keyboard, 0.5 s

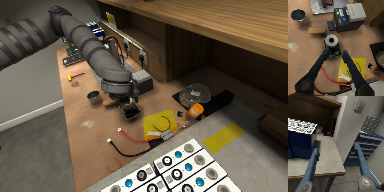R -28 351 -463, 96 14 25, 28 -39 -87, 124. L -127 440 468, -6 84 54, 99 0 12, 47. Camera 1359, -9 67 74, 99 13 0

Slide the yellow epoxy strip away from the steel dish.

L> d30 r1 s12 k1 e7 j1 x33
